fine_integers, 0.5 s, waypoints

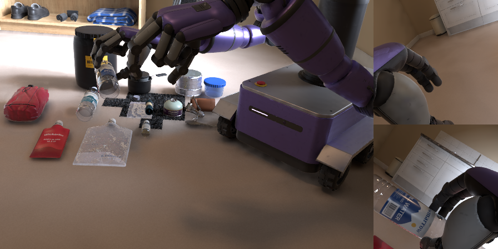R 675 -537 285, 61 -26 -75, 66 -35 66, 60, tips 26 43 217, 41 129 219, 11 129 218, -18 75 98, -39 73 89. L 811 -115 430, 23 -30 -93, -92 24 -31, 88, tips 26 -25 218, 41 -139 220, 11 -139 220, -17 -70 115, -37 -69 104. Camera 1433 587 755, -65 -61 -45, -70 71 7
67482,-53692,28537,21181,13158,5472,6017,2640,4279,21683,4108,12928,21921,1121,12905,21835,-1773,7485,9835,-3897,7333,8886,81096,-11511,42961,-18359,24680,-6030,8818,2635,-2451,21775,4103,-13892,21953,1083,-13886,21969,-1720,-7022,11536,-3708,-6852,10446

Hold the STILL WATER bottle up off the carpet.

77605,-39089,38436,19191,14166,6926,4522,2926,7153,20972,4023,11475,21599,1073,11467,21444,-1809,7527,9826,-3829,7334,8879,84530,-19714,47847,-19698,25870,-3322,8790,2643,-2436,21778,4101,-13905,21955,1082,-13897,21974,-1806,-7023,11530,-3659,-6859,10458
